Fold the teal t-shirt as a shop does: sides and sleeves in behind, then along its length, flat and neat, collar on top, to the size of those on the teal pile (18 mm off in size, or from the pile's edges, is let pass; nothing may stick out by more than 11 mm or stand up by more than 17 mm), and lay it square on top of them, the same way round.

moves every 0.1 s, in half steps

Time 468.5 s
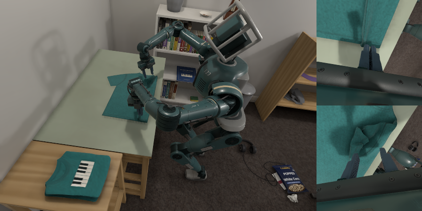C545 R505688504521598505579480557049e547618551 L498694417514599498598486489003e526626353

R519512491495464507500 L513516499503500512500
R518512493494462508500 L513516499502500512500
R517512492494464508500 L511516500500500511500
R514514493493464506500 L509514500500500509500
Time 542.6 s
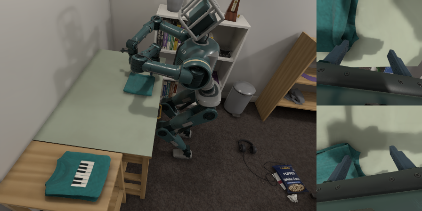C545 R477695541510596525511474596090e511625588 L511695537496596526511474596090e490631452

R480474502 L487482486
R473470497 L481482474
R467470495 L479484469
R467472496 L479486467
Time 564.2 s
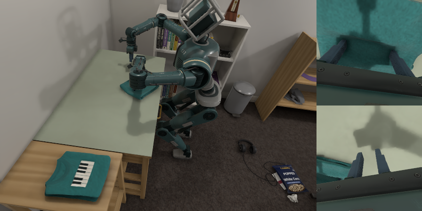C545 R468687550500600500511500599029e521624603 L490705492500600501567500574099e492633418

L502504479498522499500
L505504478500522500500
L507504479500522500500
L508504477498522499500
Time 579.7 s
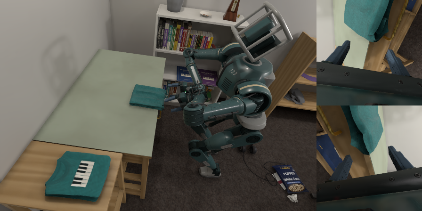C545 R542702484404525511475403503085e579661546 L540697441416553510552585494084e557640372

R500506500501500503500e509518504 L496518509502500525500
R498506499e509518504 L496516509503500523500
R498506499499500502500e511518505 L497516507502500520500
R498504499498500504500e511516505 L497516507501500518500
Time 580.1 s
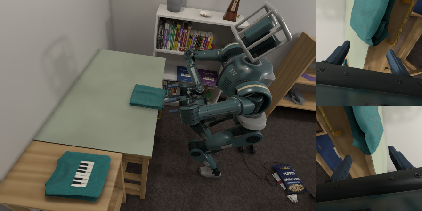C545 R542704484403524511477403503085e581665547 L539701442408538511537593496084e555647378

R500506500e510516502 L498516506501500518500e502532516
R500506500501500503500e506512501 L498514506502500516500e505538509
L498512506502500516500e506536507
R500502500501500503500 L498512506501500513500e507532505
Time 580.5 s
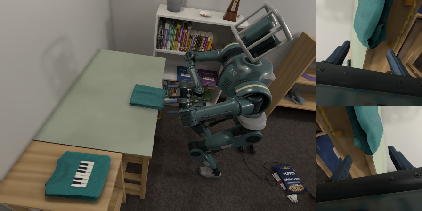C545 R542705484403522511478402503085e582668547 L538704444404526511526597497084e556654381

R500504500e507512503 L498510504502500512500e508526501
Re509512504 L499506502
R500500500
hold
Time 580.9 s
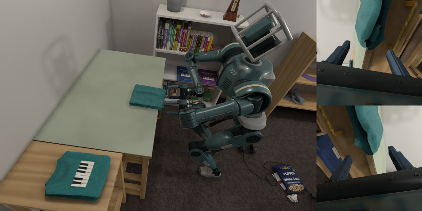C545 R542705484403521511479402502085e584669547 L538705444403521511521598498084e557658382

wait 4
L498500499
hold
hold
hold
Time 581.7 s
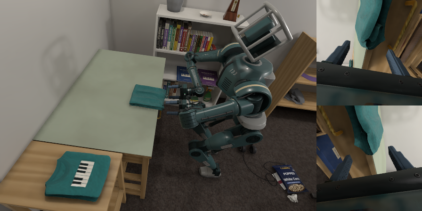C545 R542705484403521511479402502085e583669547 L538705444403521511521598498084e557658381

R494500499 L495500502e502504494
R488502502 L488500502e505506489
R484500502 L484500502e506508487
R482500501 L482500501e506508485
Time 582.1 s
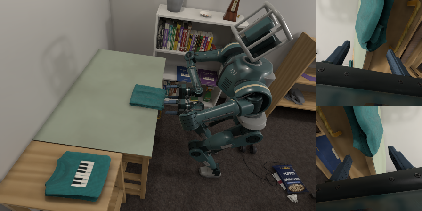C545 R540705484403521511479402502085e583668548 L535705445403521511521598498084e558659380

R480500500 L481500503e505506489
R480500502 L481500503e506506487
R479502504 L480500502e506506487
R478500501 L480500502e505506489
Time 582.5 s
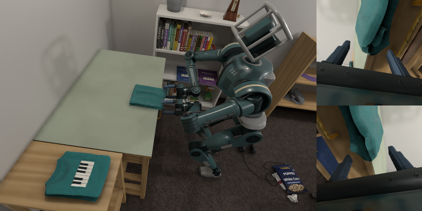C545 R536706484403521511479402502085e583667548 L531705445403521511521598498084e559660377

R478500501 L481500505e503504493
R480500500 L481500503e500498496
R484500502 L484500502498500499500
R488500502 L487500501
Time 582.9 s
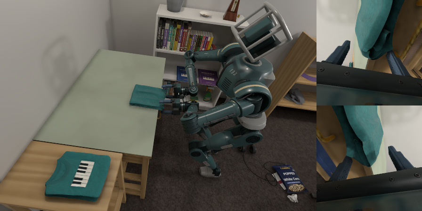C545 R531706484403521511479402502085e582666548 L527705446403521511521598497084e559660376

R493500501 L493500501
hold
hold
hold
R501500498499498502492 L500500500500500500492
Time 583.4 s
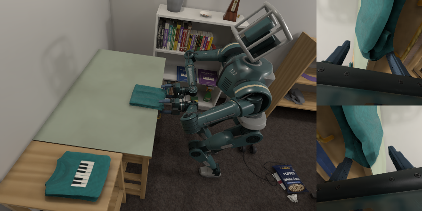C545 R530706485403521511479402502085e582666548 L526705446403521511521598497084e559660376

hold
R500502500500500500492 L500500500500500500492
L500500500499500502492
R500500500500500500492 L500500500499500502492
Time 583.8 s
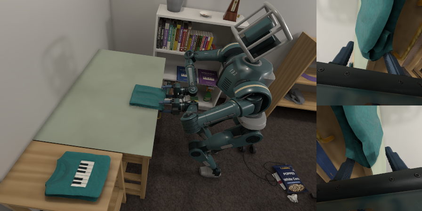C545 R530706484403520511480402503072e582666548 L526705446403521511521598497068e559660376

L500500500500502500492
R500500500500500500492 L500500500501500498492
L500500500500500500492
R500500500500500500492 L500500500500500500492
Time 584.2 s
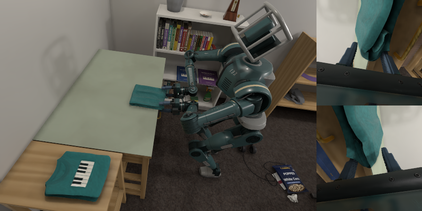C545 R531706484403520511480402503056e582666548 L526705446403521511521598497052e559660376

L500500500500500500492
R500500500500500500492 L500500500500500500492
L500500500500500500492
R500500500500500500492 L500500500500500500492
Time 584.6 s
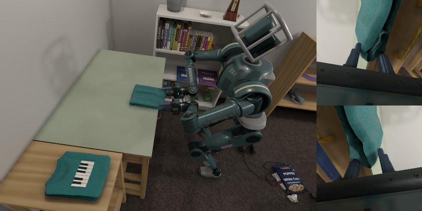C545 R531706484403520511480402503040e582666548 L526705446403521511521598497036e559660376

L500500500500500500492
R500500500500500500492 L500500500500500500492
L500500500500500500492
R500500500500500500492 L500500500500500500492
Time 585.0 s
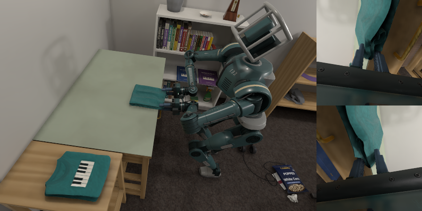C545 R531706484403520511480402503024e582666548 L526705446403521511521598497021e559660376

L500500500500500500492
R500500500500500500493 L500500500500500500492
L500500500500500500495
R500500500500500500497 L500500500500500500496
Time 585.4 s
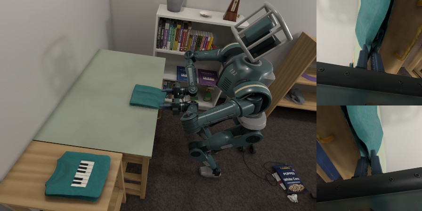C545 R531706484403520511480402503009e582666548 L527705446403521511521598497008e559660376

hold
R500500500500500500497
hold
L500500500500500500497
hold
hold
R500502500 L500502500
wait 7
L500502500
R500502500
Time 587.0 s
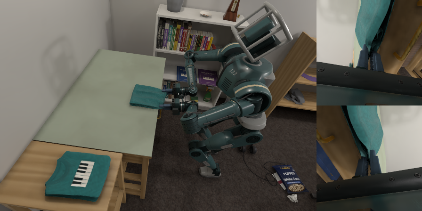C545 R531706484403520511480402503007e582666548 L526706446403521511521598497007e559660376

hold
hold
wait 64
R500494500500500496500 L500494500499500497500
R500488500501500494500 L500488500501500494500
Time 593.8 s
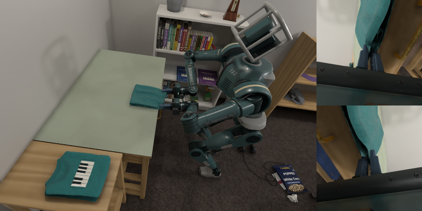C545 R531705484403522511478402503007e582666548 L527705446403522511522598497007e559660376

R500482500499500493500 L498484499501500492500
R500480500500500491500 L497482501500500491500
R497478501500500491500 L497480501498500490500
R497478501500500491500 L497478501500500491500
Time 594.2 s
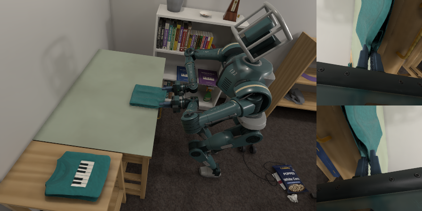C545 R530701484405528511472404503007e582663550 L526701446405529511528596496007e559656374

R497478501500500489500 L496478498500500491500
R498474499498500488500 L497476501498500488500
R498474499498500488500 L497474501498500488500e496470494
R497472501499500487500 L497472501499500487500
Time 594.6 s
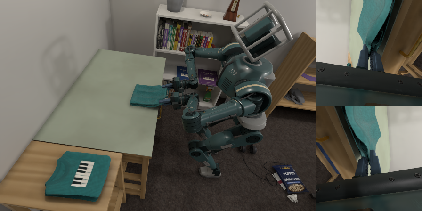C545 R530696484407536510464407504007e582659552 L526696446408536511536593496007e558652372

R497472501498500484500 L496470500500498485500
R496470500498500484500 L496470500498498484500
R494468499498500484500e493466506 L493470501496500483500
R493468501497500481500 L491468500497500481500
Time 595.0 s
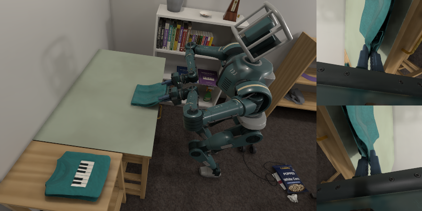C545 R529689484413548510453412505007e581653553 L524689446413548510547588494007e558645370

R493466501498502480500 L491466500498500480500
R490466502499500478500 L489464500499500478500
R488464502498500475500 L487464501499500478500
R488464502498500475500 L487464501498498475500
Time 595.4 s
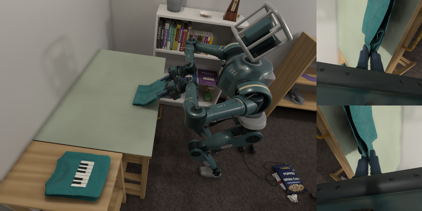C545 R526682485422562509438422507007e580646554 L522682446422561509561579493007e558639367

R487464501498500475500 L488464502497500472500
R487464501496500474500 L487464501497500472500
R484462502497500472500 L484464502499500473500e501462503
R484464502497500472500 L484464502499500473500e499468506
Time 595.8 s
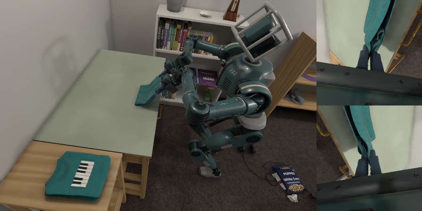C545 R524675485434574508426433508007e579640553 L519675447434574508574567492006e558631367

R484466502497500472500 L484464502497500472500e498476510
R484466502497500472500 L484466502497500472500e497474518
R484466502497500472500 L482466501497500472500e496478520
R482464501497500472500 L482464501497500472500e494480524
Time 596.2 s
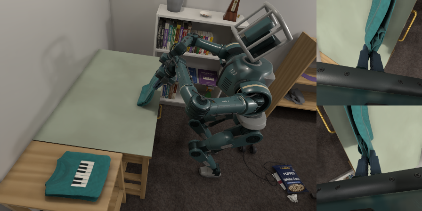C545 R520666486452588506413452510007e577634550 L515666447452588506587548490006e558626370

R484468502499500473500 L484468502496500474500
R484470502498500475500 L484470502498500475500
R486470503497500477500 L487470501499498478500
R487470501496500479500 L488470502499498478500
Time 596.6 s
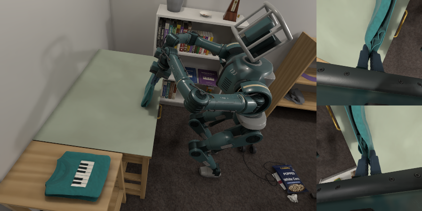C545 R516660486469595504405469511007e574629544 L512660447469595504594532490006e556623376

R488472502497500481500 L490472502498500480500
R490472502499500482500 L488474502497500481500
R493474501499500482500 L491474500496500483500
R494476499498500484500 L494474499497500486500
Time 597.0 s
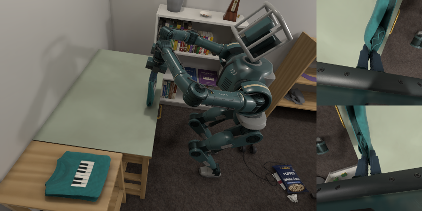C545 R514654486482598502402482511007e572626538 L510654448482598502598518489006e555620383

R496476500499500487500e495476476 L496476500499500487500
R496478500498500488500e498470480 L496478500498500488500
R497478501498500488500e501474483 L497480501498500488500
R499480502500500489500e498478480 L498480499498500488500
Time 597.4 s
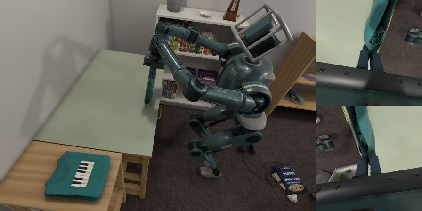C545 R514650486490600501401490511007e571620534 L509650448490599501599510488006e555617388

R500482500500500491500e499476482 L498480499500500491500
R500482500500500491500e501476483 L500482500499500493500
R500482500499500493500e499476482 L502484501499500493500
R500484500499500493500e502482486 L500486500499500493500
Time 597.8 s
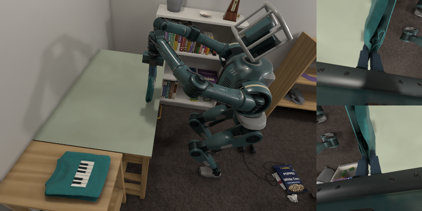C545 R514645486497600500401497511007e571615530 L509645448497600500599503488006e555615392

R500488500499500493500e500484485 L498486499499500493500
R500488500e502484486 L500486500501500494500e503480512
R500492500499500497500
hold
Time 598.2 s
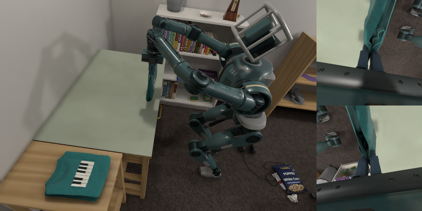C545 R514643486500600500401500511007e571613528 L509643448500600501599500488006e556612394

hold
hold
R500500500
hold
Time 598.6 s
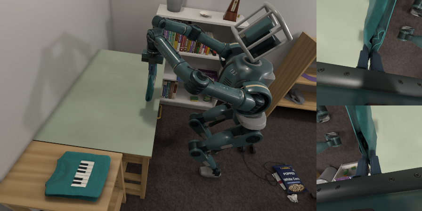C545 R514643486500600500401500511007e571613528 L509643448500600501599500488006e556612394

hold
hold
hold
hold
hold
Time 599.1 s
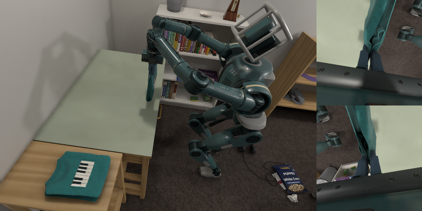C545 R514643486500600500401500511007e571613528 L509643448500600501599500488006e556612394

hold
hold
hold
R510498502 L512498503498498499500
R520498504501498498500e508490521 L524498506e505492489
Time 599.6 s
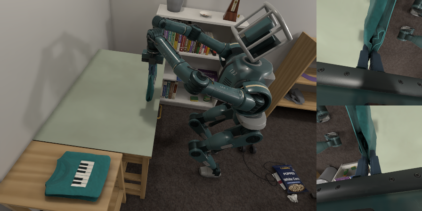C545 R514643486500600500401500511007e571613529 L510643448500600500599500489006e556612394

R529498508e515482531 L532496507500498500500e505484483
R533498510500496500500e517480536 L534498508501496498500e506486481
R535498511e519482537 L539498510
R537498510500496500500e518486534 L542498509500496500500e506488481
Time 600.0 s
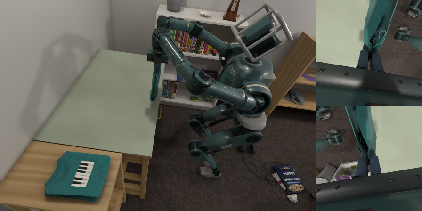C545 R521643488500600500400500509007e575609536 L517643450500600500600500491006e557610390

R542496509 L546498509500496500500e511480481
R544496510501496498500 L550496511e509482484
R545498513501496498500 L551496513501496498500e506490487
R546498514500496500500e524490536 L551498513501496498500e505492489
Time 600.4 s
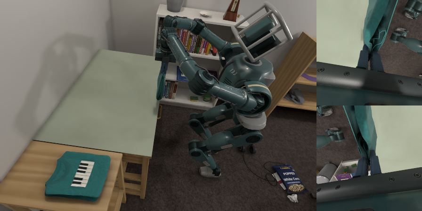C545 R530642491500600501400500506007e579608543 L528642452500600500600500494006e559606386

R549496512498496499500e530482537 L554496512500496500500
R551496513499496497500e529484534 L555496513500494500500
R551496513501494498500 L555496513
R549498512 L557496514499496497500
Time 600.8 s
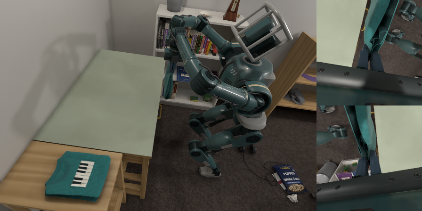C545 R541642493500600500400500503007e585605551 L539642455500600500600500497006e560604384

R551496513500496500500 L559496515499496497500
R551496513500496500500 L557496514501494498500
R551496513501494498500 L557496514
R551496513501494498500 L555496513500496500500
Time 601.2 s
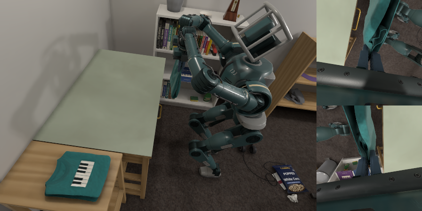C545 R551641496500600501400500500007e590605557 L552641457500600500600500500006e561603385

R549496512 L555498515500496500500
R546498514500496500500e526496525 L553498514500496500500e508482508
R545498511 L552496511499496497500e509480508
R544498510501496498500 L550496511499494497500
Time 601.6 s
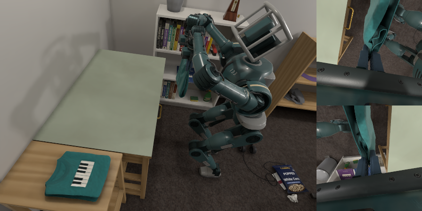C545 R562640499499600501400499497007e595605563 L563640460500600499600500503006e563599386

R541498511499496497500 L545498511
R539496510501496498500 L544498510500496500500
R537498510501496498500 L539498510
R534498508500496500500 L535496509501498498500
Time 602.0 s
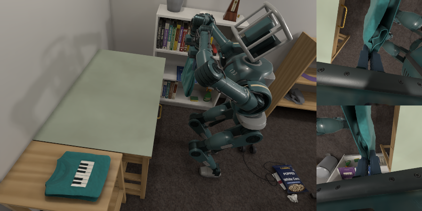C545 R570640501500600501400500494007e599606566 L573640462500600499600500506006e564597389

R529498508 L534498508501498498500
R524498506500498500500 L528498506500496500500
R514500504 L516500503
hold
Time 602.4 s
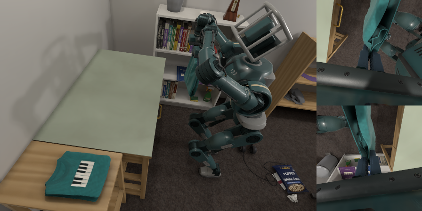C545 R575640502500600501400500492007e602606569 L578639463500600499600500508006e564595390

L500500500501500498500
hold
hold
hold
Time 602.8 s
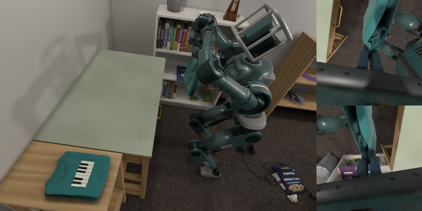C545 R575640502500600501400500493007e602606569 L578640463500600500600500508006e564595390

B501502500
B502505500
B502507500
B502509500
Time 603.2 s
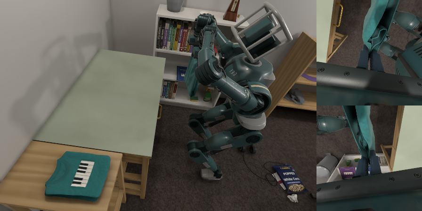C545 R574640500500600501400500493007e601606567 L577640462501600500600500508006e564595389

B502510500
B503512500
B503514500
B504516500
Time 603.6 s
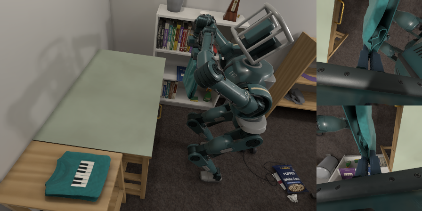C545 R573640496500600501400500493007e599606562 L576640457500600500600500508006e562595384

B504518500
B505520500
B505522500
B505523500
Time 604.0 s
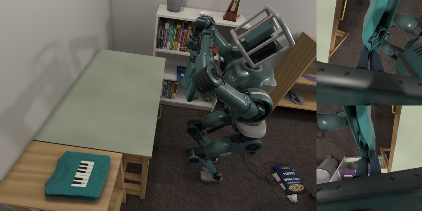C545 R570640487500600501400500492007e597606554 L573640449500600500600500508006e559595376

B505524499
B506526499
B507528500
B507530500
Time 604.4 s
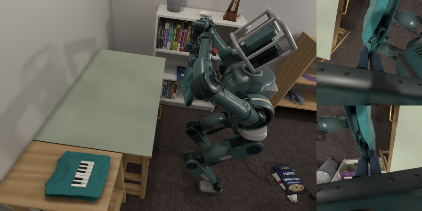C545 R566640477500600501400500493007e593606543 L569640438500600500600500508006e555595365

B507531500
B507532500
B508533500
B508534500
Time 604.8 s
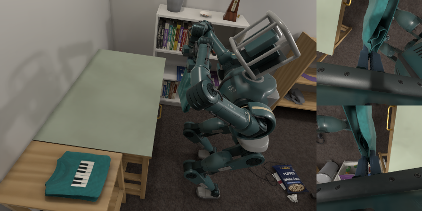C545 R562640465500600501400500493007e588606530 L565640427500600500600500508006e550595352

B508535500
B508537500
B509537499
B509538499
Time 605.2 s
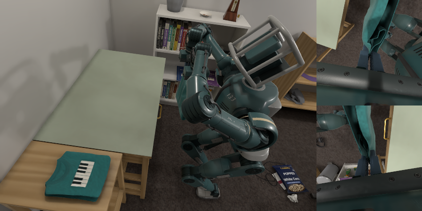C545 R556640448500600501400500493007e583606515 L559640410500600500600500508006e545595337

B509539500
B509539500
B509540500
B509540500
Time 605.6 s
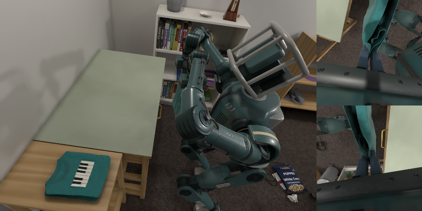C545 R550640432500600501400500493007e577606499 L553640394500600500600500508006e539595321

B509541500
B510541500
B510541500
B510541500
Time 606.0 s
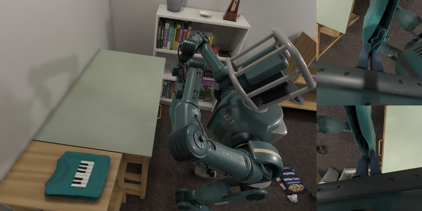C545 R545640417500600501400500493007e571606482 L548640379500600500600500508006e533595304

B509542499
B509541499
B509541500
B510541500
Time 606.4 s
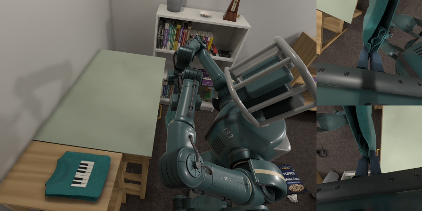C545 R538640398500600501400500493007e565606465 L541640360500600500600500508006e527595286

B510541500
B509540500
B509539500
B509538500
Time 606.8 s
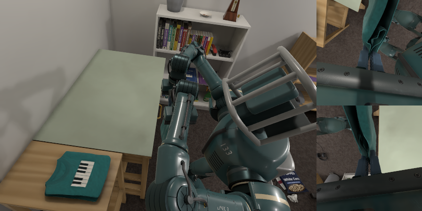C545 R532640381500600501400500493007e559606448 L535640343500600500600500508006e521595270

B509538499
B508538499
B508536500
B508535500
